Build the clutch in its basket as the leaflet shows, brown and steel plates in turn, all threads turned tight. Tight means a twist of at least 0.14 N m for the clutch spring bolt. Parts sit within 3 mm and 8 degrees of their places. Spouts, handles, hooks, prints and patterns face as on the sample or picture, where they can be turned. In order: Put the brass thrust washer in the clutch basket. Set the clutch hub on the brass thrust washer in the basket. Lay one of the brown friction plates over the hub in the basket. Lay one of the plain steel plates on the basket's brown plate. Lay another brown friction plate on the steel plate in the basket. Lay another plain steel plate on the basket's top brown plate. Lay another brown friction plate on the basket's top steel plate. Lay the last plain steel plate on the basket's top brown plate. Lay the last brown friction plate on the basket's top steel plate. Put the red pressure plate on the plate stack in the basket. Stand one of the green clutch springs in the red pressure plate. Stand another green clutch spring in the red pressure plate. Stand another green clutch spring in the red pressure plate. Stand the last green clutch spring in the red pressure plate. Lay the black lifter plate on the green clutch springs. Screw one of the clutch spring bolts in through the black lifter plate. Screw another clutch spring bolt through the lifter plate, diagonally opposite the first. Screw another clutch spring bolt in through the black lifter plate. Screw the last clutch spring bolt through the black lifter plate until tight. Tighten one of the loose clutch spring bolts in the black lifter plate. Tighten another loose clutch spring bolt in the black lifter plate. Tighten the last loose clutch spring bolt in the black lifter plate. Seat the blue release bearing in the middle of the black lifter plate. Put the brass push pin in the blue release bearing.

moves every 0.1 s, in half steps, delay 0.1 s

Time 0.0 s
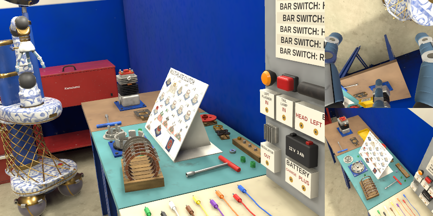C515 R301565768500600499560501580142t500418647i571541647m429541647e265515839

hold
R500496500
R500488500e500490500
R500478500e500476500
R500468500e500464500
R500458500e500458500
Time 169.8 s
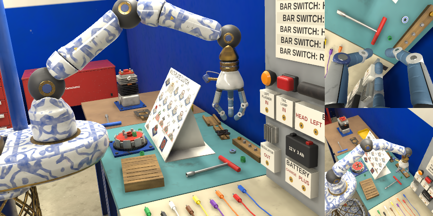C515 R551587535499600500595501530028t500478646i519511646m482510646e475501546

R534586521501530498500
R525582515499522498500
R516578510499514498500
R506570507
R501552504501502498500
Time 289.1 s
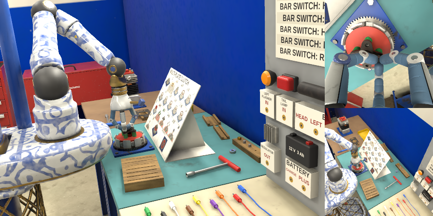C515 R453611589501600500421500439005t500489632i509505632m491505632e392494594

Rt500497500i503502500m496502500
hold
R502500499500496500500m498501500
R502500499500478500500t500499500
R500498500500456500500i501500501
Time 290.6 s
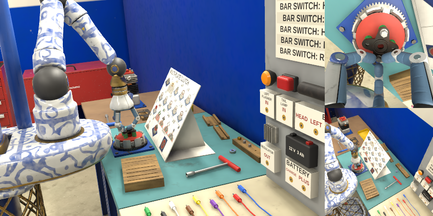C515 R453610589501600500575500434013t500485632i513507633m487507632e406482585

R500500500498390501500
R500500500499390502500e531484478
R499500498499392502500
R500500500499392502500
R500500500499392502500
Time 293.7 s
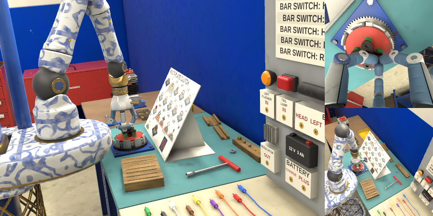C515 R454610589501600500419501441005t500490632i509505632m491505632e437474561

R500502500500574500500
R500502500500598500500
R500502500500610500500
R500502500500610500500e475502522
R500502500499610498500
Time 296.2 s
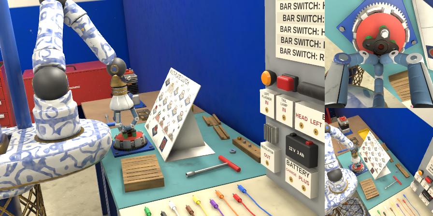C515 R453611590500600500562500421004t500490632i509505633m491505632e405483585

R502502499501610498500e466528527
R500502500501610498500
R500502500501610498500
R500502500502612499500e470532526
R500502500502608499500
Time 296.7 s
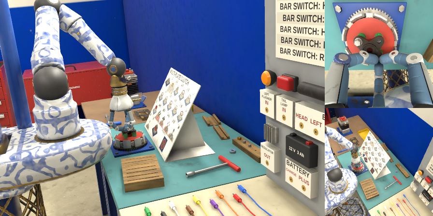C515 R453611589501600500469500405004t500490632i509505633m491505632e397489591

R500502500502590499500
R500502500500566500500t500506497i491495494m509495494
R500500500500536500500t500502499i497498498m503498498
R500498500t500499500i501500500m499500500
Rt500498500i501501500m499501500
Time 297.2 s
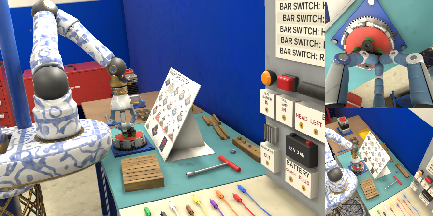C515 R453611589500600500421500438004t500490633i509505633m491505633e393493594

Rt500497500i502501500m498501500
Rt500496500i504502500m497502500
hold
R500500500500498500500m498501500
R500500500500478500500e498500499
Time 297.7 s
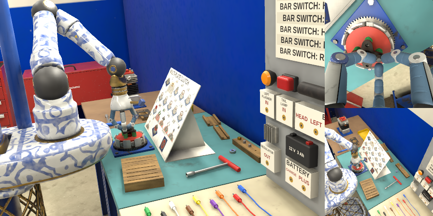C515 R453611589500600500421500439012t500486632i512507633m488507633e393493594

R500500500500454500500
R500500500498426501500
R502500499498404501500
R500500500498392501500e526474482
R500498500498392501500
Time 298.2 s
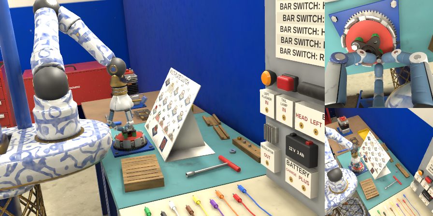C515 R453611590501600500469500405013t500485632i513507633m487507633e396490592

R499498498498392501500
R501500498498392501500e533474478
R502500499499390502500
R500500500499390502500e531480478
R500500500498390501500
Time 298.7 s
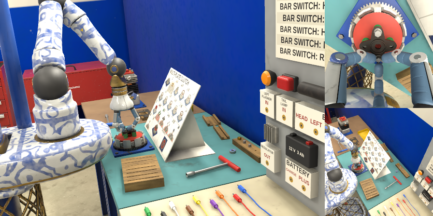C515 R453611589500600500561500421013t500485632i513507633m487507633e404483587

R500500500498392501500
R500498500499392502500
R500500500499392502500e532484476
R500500500501392502500
R500500500498392501500
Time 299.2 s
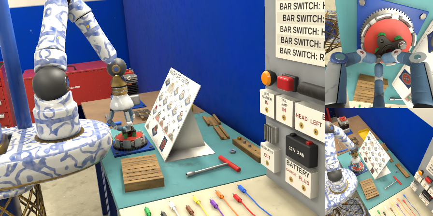C515 R453611589501600500600499507013t500485632i513507633m487507633e412479580

R499500498498390501500e528488481
R500500500499390502500
R500500500499392502500
R502498499499392502500
R500498500500392500500e521494481
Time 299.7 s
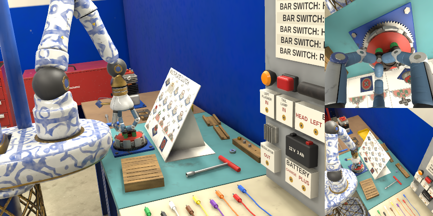C515 R453611589501600500549500587013t500485632i513507633m487507633e420476574

R500500500500392500500
R500500500498392501500
R500500500499392502500
R500500500499392502500
R499500498500390500500
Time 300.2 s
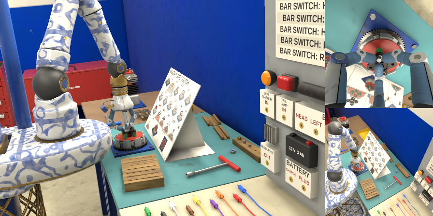C515 R453611589500600500456500590013t500485632i513507633m487507633e426474569

R500500500500390500500e518498484
R500498500501392502500
R500498500499392502500
R500500500500392500500
R500500500500392500500
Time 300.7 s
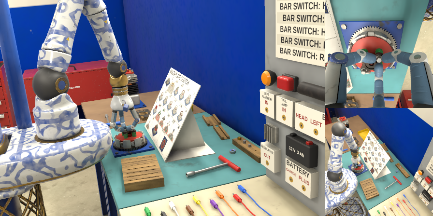C515 R454610589500600500401500512013t500485632i513507633m487507633e432474565

R500500500500396500500e517500487
R500500500500414500500
R498500501501436502500t500503500i497498500m503499500
R500500500501466502500t500505500i495497500m504497500
Rt500505500m504497500
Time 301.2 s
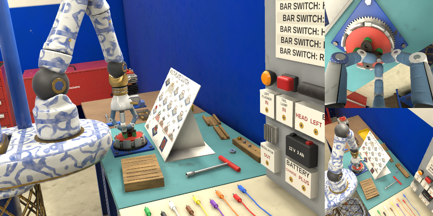C515 R454610589500600500420500440010t500487632i512507633m488507633e437474561

Rt500505500i495497499m504497500
Rt500500499i498499499m501499499
R499502498t500503497i494497495m505497495
Rm505497495
R500502500500504500500i495498496m505498497
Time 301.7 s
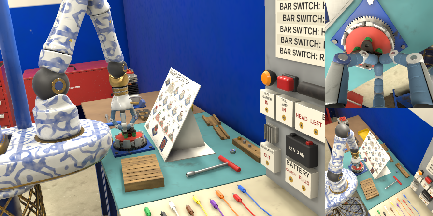C515 R454611589500600500421500439004t500490632i509505633m491505632e437474561

R500502500500522500500
R500502500500546500500i494497496m506497496
R500502500499574498500t500504498
R500502500499598498500t500505497i493496495m507496495
R500502500500608500500i492495494m508496495
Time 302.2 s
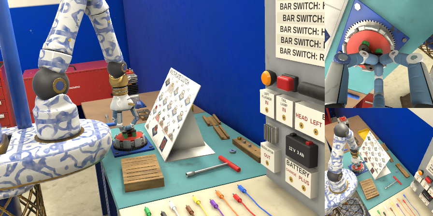C515 R454611589501600500404501473004t500490632i509505633m491505632e436474562

R500502500500612500500
R500502500500612500500t500506496i491495493m509495494
R500502500500612500500t500507496i490494493m510495493
R500502500500612500500t500507495i489494492m511494492
R500502500499610498500e472504525
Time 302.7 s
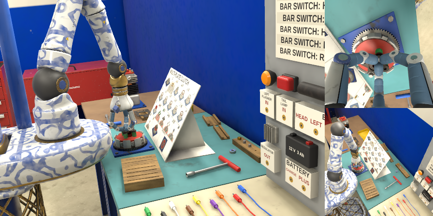C515 R454611589500600500424500565004t500490632i509505633m491505632e431474566

R500502500499610498500
R502502499500612500500
R502502499502612499500
R502502499501612498500
R502502499499610498500e470508526
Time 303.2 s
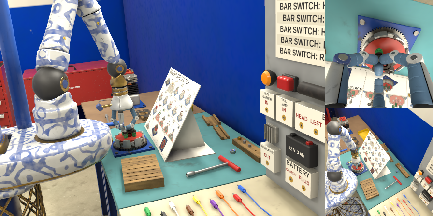C515 R453611589501600500512500599004t500490632i509505633m491505632e425474571

R502502499500612500500
R502502499502612499500
R502502499501612498500e470510524
R502502499501610498500
R502502499502612499500
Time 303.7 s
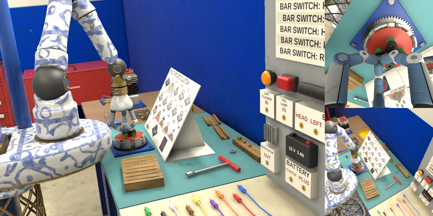C515 R453611589501600500589499545004t500490632i509505633m491505632e417476576

R501502498502612499500e468516526
R502502499499612498500
R500500500499610498500
R500500500501610498500
R500502500502610499500
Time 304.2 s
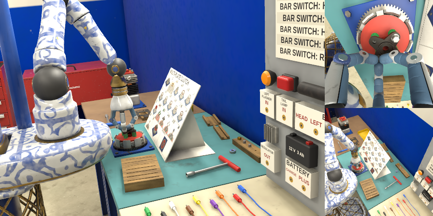C515 R453611589500600500587500451004t500490632i509505633m491505632e409480583

R500502500502610499500e466524527
R502500499501610498500
R500500500501610498500
R500502500501610498500
R500500500502608499500e468528526
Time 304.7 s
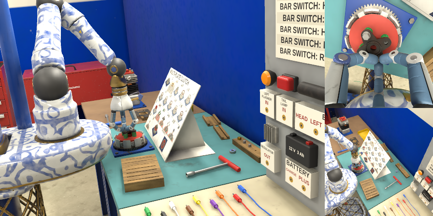C515 R453611589500600500507500400004t500490632i509505633m491505632e401486588

R500500500502610499500
R500500500502606499500
R500500500501586498500
R502500499499564498500t500506496i492495494m508496494e481520512
R500498500500536500500t500502499i497498498m503499498
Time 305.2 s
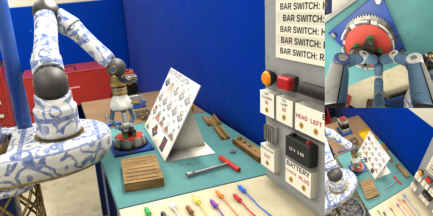C515 R453611589501600500428501431004t500490632i509505633m491505632e394492594

Rt500499500i501500500m499500500
R502498499t500498500i501501500m499501500
Rt500497500i502501500m498501500
R500498500t500497500i503502500m497502500
Ri503502500
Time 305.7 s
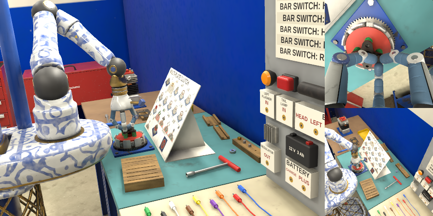C515 R453611590501600500421500439008t500487632i510505633m490506632e393494594

R500498500t500498500
R504490499500496500500
R510478497500488500500
R523458493501470502500
R538442489501450502500t500498500i502501500m498501500
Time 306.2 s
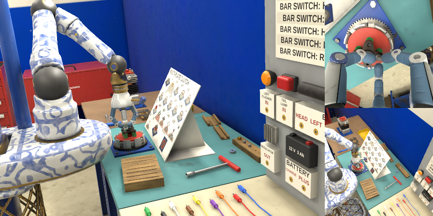C515 R454607589500600500425500434013t500485632i513507633m487507633e393492593

R559434482501426502500
R573432478501408504500i502501500m498501500e561456461
R580432476501398504500m499501500e570460460
R582432475499394504500
R582432475499394504500
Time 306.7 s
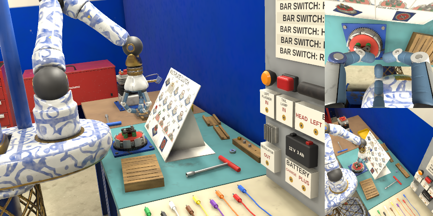C515 R471590584497600501490501400017t500483632i515508633m485508633e405481583

R585432477499396504500
R585432477497396505500
R582432475497394503500e552492470
R580430476497394503500e548496473
R580432476497394503500e549498475
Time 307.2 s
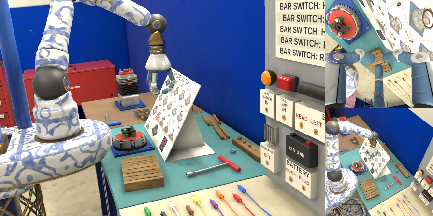C515 R493572577495600496575501434018t500483632i515508633m485509633e422475573

R583440477497394503500e551502481
R585450477496394501500e552506485
R586462474496394501500e552510486
R586472474498394499500e554514484
R588484474498394499500e556516483
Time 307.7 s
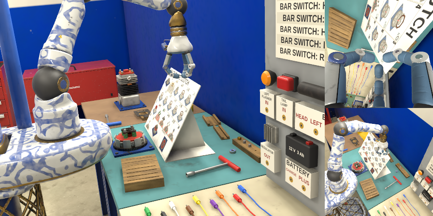C515 R515558570501600490597502523018t500483632i515508633m485509633e435476568

R590492473498394499500
R588504474497398497500
R586516474499404496500
R577530479499414496500
R570548483499428496500
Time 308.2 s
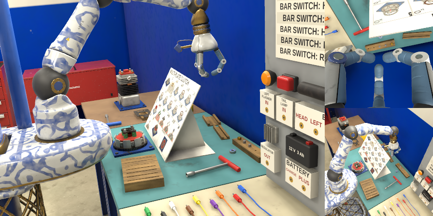C515 R538558564510599493543502590018t500483632i515508633m485509633e451481562

R563568487501440496500
R554584492501452498500e553544495
R550596493501458498500
R547602496501462498500
R546604494501466498500
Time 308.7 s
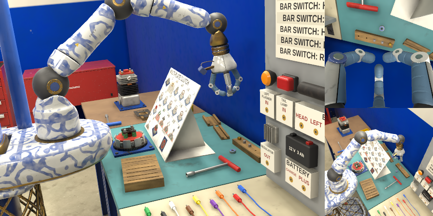C515 R554578561513599499496502600018t500483632i515508633m485509633e466492559

R544606495501468498500
R541604498501468496500
R539602499501470496500
R531596499501476498500
R523586499501482498500
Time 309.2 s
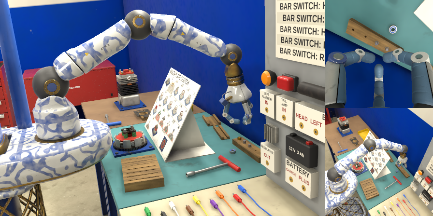C515 R565604560515599503468502595018t500483632i515508633m485509633e480509554

R515564500501488498500
R508540500e511530503
R502520499500498500500
hold
hold
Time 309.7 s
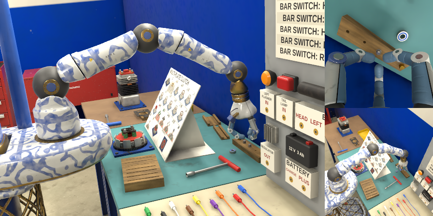C515 R568616560515599505460502592018t500483632i515508633m485509633e485520553

hold
R503506503
R505514503
R507526502
R507532504
R505530503499498498500
